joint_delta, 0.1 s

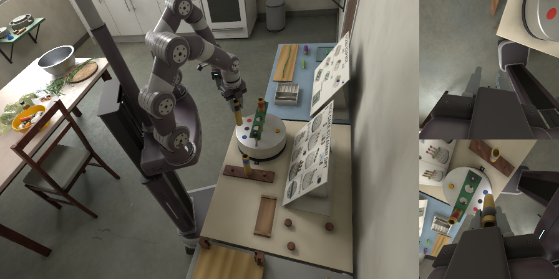R joints -35 1 28 107 0 44 109, 325 -6 332, 0 -1 -100, -96 -28 1, 31. L joints 27 6 36 122 1 17 -46, 291 306 228, 0 -1 -100, -31 -95 1, 36. Torso joints 824. Base. Camera 247 -861 1116, -6 67 -74, 97 -14 -21

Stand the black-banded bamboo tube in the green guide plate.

R502504499496501501497490 L498503499496499502503500 B507500500
